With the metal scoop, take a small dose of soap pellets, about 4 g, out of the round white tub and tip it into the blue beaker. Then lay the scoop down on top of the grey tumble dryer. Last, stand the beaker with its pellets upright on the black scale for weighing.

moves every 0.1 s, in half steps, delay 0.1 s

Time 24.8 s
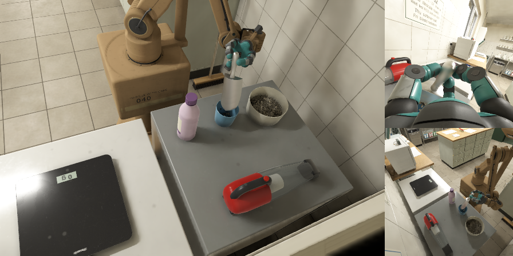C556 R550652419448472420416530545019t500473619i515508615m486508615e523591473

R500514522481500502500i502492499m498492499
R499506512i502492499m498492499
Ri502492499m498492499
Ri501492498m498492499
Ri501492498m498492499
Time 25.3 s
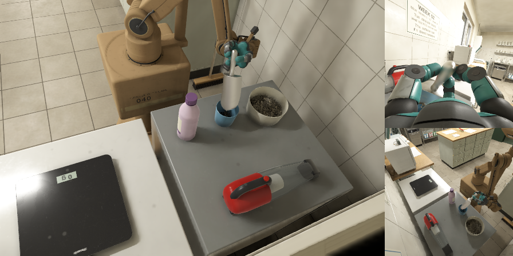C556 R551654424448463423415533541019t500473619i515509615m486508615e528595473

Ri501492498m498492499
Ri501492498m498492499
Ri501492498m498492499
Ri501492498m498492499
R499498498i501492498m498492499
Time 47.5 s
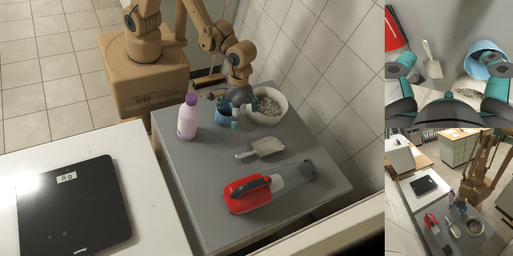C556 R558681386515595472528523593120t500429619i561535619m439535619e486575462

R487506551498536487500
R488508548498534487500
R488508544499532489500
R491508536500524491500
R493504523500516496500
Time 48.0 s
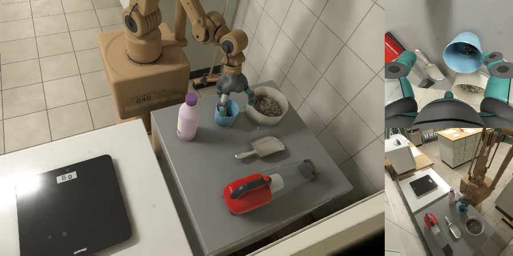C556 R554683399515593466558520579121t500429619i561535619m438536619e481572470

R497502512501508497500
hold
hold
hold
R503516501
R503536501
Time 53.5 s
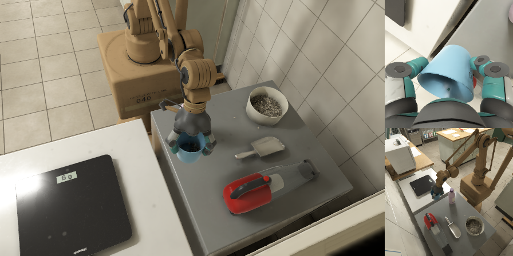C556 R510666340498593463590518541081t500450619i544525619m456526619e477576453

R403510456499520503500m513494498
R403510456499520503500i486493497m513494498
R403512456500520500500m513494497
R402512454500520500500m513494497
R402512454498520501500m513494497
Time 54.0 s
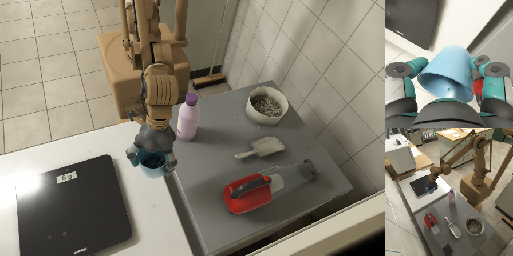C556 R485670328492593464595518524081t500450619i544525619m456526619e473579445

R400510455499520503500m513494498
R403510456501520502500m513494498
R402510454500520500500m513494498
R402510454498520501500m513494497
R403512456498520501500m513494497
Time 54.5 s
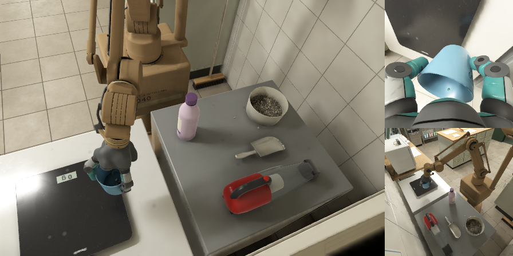C556 R458673316485593466598518507081t500450619i544525619m456526619e467584435

R403512456500520500500m513494497
R402512454500520500500m513494498
R405518455498518501500m513494498
R415528461499518503500m513494498
R443550474501512502500m513494497
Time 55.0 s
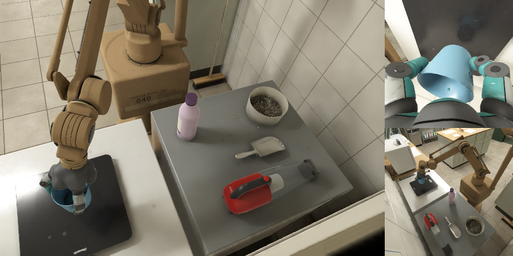C556 R434678305479593469598518490081t500450619i544525619m456526619e459593423

R471568485500506500500m514494497
R491562495498502501500m514494497
R498544501i486493496m513495498
R501522502i486493496m513495498
Ri486493496m513495497
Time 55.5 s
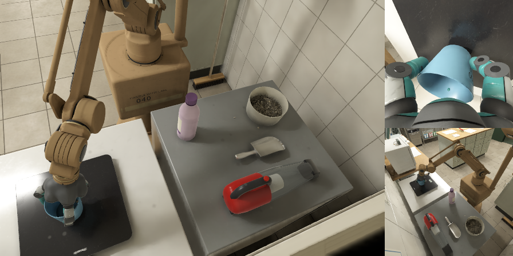C556 R430691303478593469597519487081t500449619i544525619m456526619e457599417

Rm514495497
Ri486493497m514495498
Ri486493497m513495498
Ri486493497m513495498
R500502500i486493496m514495497
R500508500i486493496m514495497
R500512500t500508499i486493496m514495497
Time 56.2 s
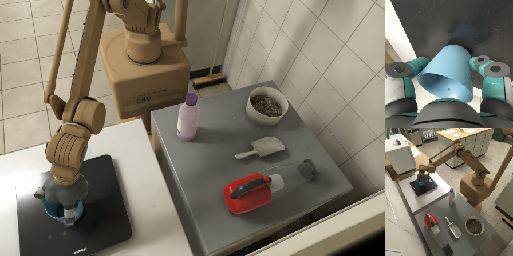C556 R430692303478593469597519487080t500450619i544525619m456526619e456599416

R501514502i486493497m514495498
R501514502i486493497m514495498
R500514500i486493497m514495498
R500510500t500504500i493496499m507497499
Rt500499500i499500500m501500500
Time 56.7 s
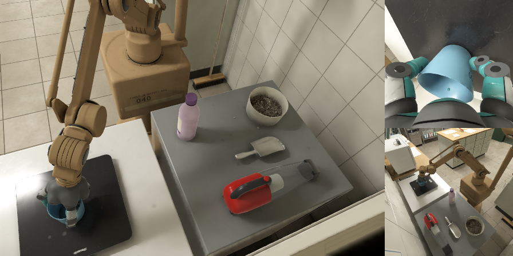C556 R430695303478593469597519487081t500449619i544525619m456526619e456601415

Ri501500500m499500500
hold
Rt500499500i501500500
Rm499500500
Rt500495500i504503500m496502500
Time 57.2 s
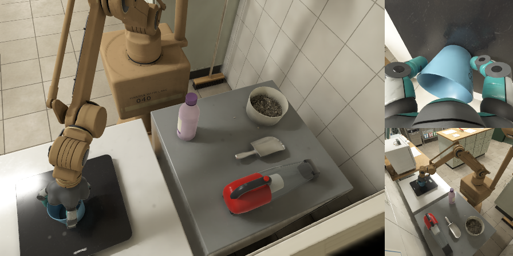C556 R430696303478593469597519487085t500447619i545526619m454527619e456601415

Rt500491500i508505500m492504500
Rt500489500i511506500m490506500
Rt500490500i509505500m491505500
Rt500494500
hold
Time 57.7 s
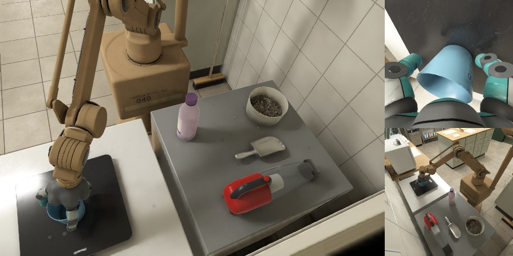C556 R430696303478593469597519487108t500435619i556532620m444532619e456601415

hold
hold
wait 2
R500480500t500497500i503502500m498501500
R500456500t500494500i506503500m495503500
R501436502m495503500
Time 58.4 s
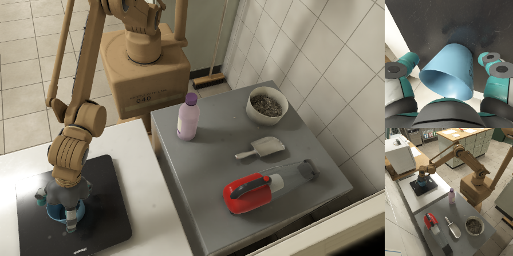C556 R430691303478593469597519487117t500431619i560534620m441534619e457599416

R502424504
R505414511
R511408519
R518406527
R520412528
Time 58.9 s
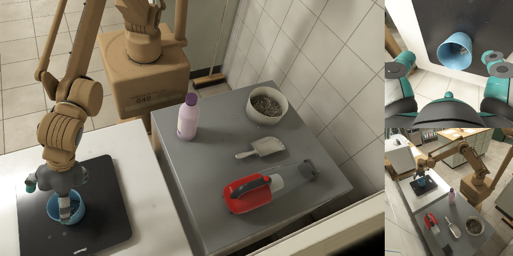C556 R432669306478593470597519487124t500427619i563536620m437536619e459590426

R518430523
R511454514
R503478507
hold
R500498500
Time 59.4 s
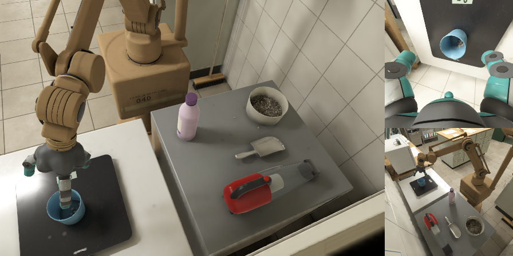C556 R435658310478593469597519487124t500427619i563536620m437536619e460586432

hold
hold
hold
hold
hold
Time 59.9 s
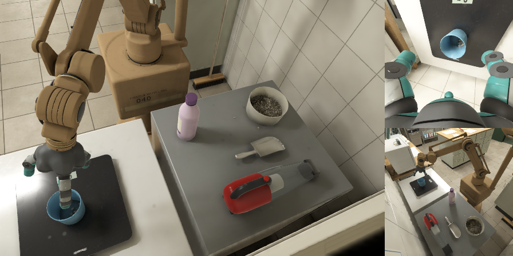C556 R435658310478593469597519487124t500427619i563536620m437536619e460586432

hold
hold
hold
hold
hold
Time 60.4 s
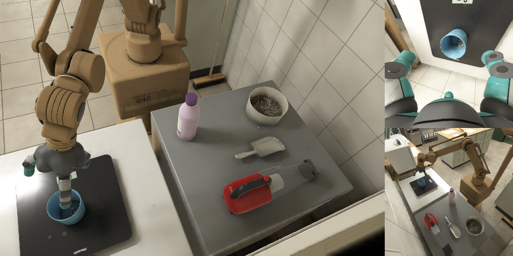C556 R435658310478593469597519487124t500427619i563536620m437536619e460586432

done
